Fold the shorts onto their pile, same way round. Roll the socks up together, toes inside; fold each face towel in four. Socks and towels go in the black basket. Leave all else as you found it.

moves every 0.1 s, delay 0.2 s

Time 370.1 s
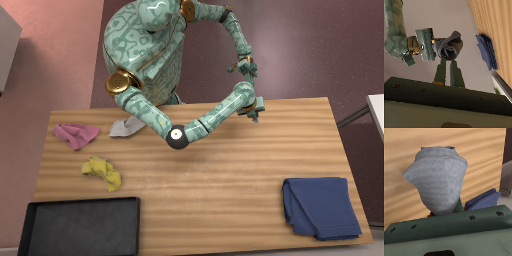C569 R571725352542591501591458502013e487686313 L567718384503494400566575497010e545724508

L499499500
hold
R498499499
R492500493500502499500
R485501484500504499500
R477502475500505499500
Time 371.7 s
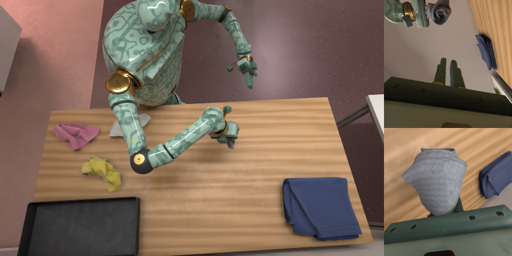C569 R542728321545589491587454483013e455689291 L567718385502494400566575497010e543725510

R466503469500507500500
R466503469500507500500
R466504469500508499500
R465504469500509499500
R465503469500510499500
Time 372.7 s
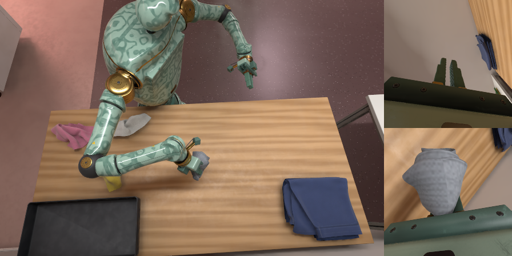C569 R505732287543587476577451458013e410689288 L567718385502494400566575497010e543725510

R462503471500511499500
R462503471500511499500
R462504471499511499500
R462504472499511499500
R462504472499511499500e476495516
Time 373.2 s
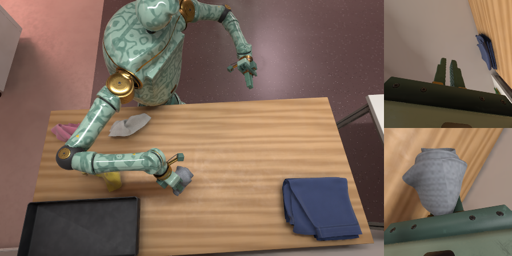C569 R485734271539586467566449445013e392686295 L567718385502494400566575497010e543725510

R462504472499512499500e479498515
R462504472499512499500e480498515
R463504472499511499500
R463505472499511499500
R463505472499511499500
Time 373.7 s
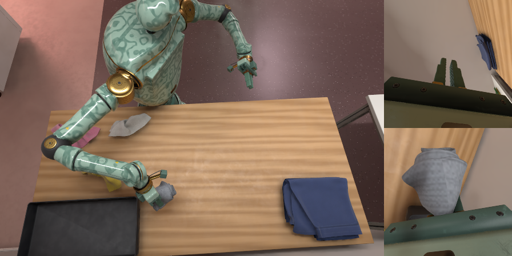C569 R465737256533585458553447434013e379683304 L567718385503494400566575497010e543725510

R463505473499511499500
R464506473499511499500e493501507
R464507472499511499500e495503505
R465507471499511499500e497503503
R465508470499512499500e499502501
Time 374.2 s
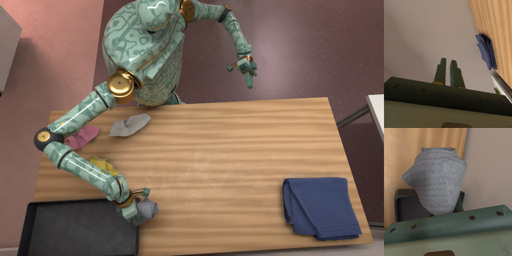C569 R448739242526584452540445427012e373682309 L567718385503494400566575497010e543725510

R464511469498512499500e501502499
R463514467497513499500e502504498
R464517468497513499500e506506493
R467520471498512499500e507506493
R474524478498510500500
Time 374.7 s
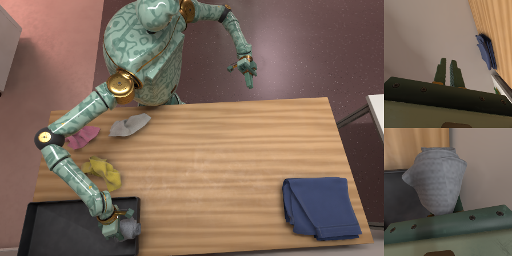C569 R427746224515582444522442421012e373683309 L567718385503494400566575497010e544725510

R482528484498509500500
R488536491
R493542497
R497535502
R499524506
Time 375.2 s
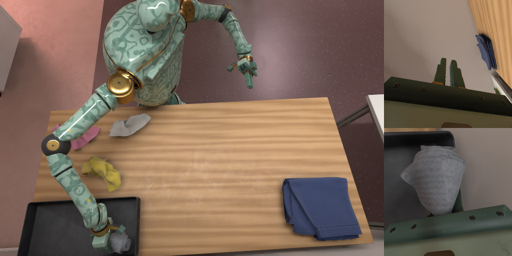C569 R414760213506580440509440421012e379687304 L567718385503494400566575497010e544725510

R500512506
hold
hold
hold
hold
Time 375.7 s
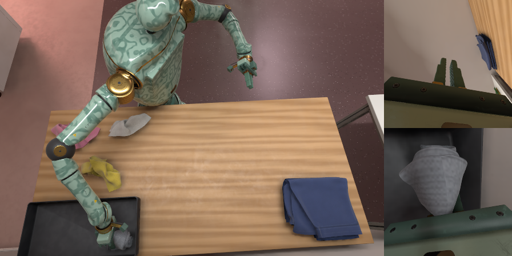C569 R413772214506580440509440421012e382688302 L567718385503494400566575497010e544725510

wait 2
R500498501500501499510
R500497502500501499513
R499496503
R499496504500500500510
R499496505
R500497505500500500512
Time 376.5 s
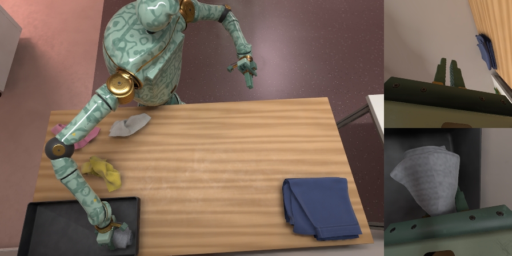C569 R413770215506580440508440421035e381688302 L567718385503494400566575497010e544725510

R500496505
R499496505500500500513
R499495506
R499495506500500500513
R500495507e493501506
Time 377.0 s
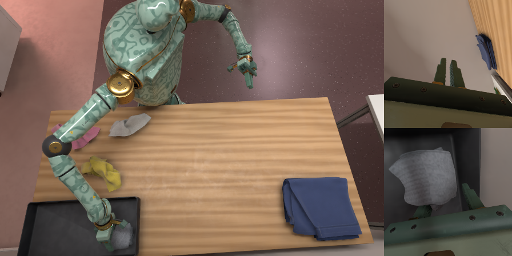C569 R413769218506580440508440421060e378687304 L567718385503494400566575497010e544725510

R500495506500500500511
R500495506
R499496505
R499497504
R499497504
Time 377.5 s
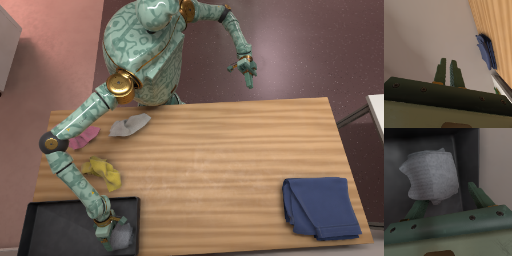C569 R413766221506580440508439421084e375686307 L567718385503494400566575497010e543725510

R500494507
R500490510
R499486513
R498483516
R498478518
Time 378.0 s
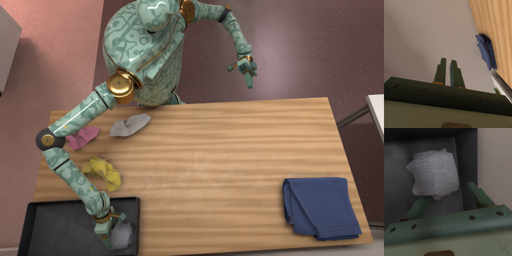C569 R412763225506580440508439421084e372685310 L567718385503494400566575497010e543725510

R499473520
R498470521e485490521
R498469520e486491521
R499474517
R499480513
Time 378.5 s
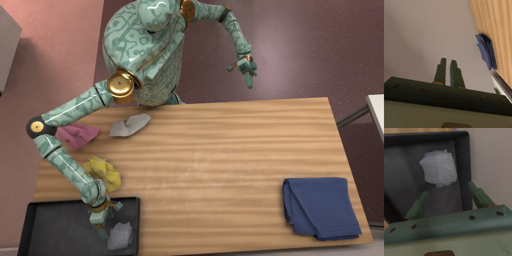C569 R411749235506580440508439421084e365680319 L567718385503494400566575497010e543725510

R500489507
hold
hold
hold
hold
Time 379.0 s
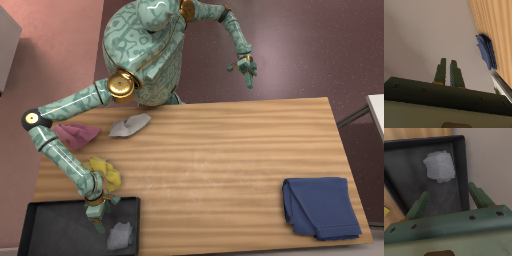C569 R411742240506580440508440421084e362677325 L567718385503494400566575497010e543725510

R499498510503500500497
R498497521506500500500
R498495532508501501492
R498494539510501501488
R497495542511501501500e494488519
R497495543512501501495e494490519
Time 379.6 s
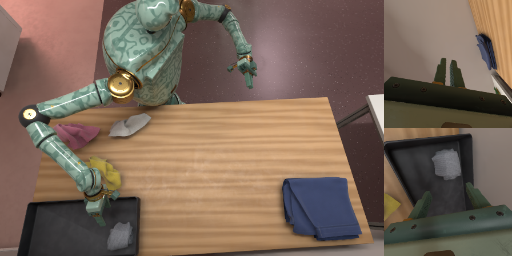C569 R411741247505584446508446417075e360673328 L567718385503494400566575497010e543725510

R498494543512500501500
R497494543512500501494
R497494544512501501500
R498494543512501501494
R497494543512501501500e498490520
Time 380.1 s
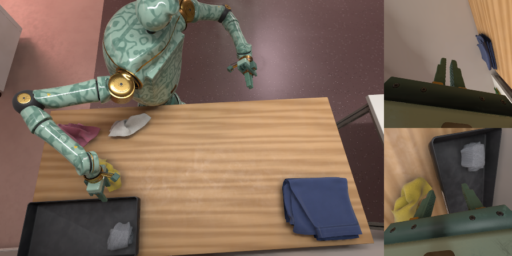C569 R409738270503593464508464407058e357666339 L567718385503494400566575497010e543725510

R497494542512501500500e497493520
R498495534510501500500e496500516
R499497524507500500500e493515510
R499499512504500500500e494518505
R499500504502500500497e498509500
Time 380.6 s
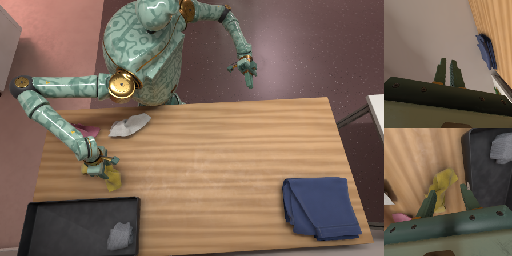C569 R408735292502598482506482402052e356662349 L567718386503493400566575497010e543725510

hold
hold
hold
hold
R501499500
R501499499
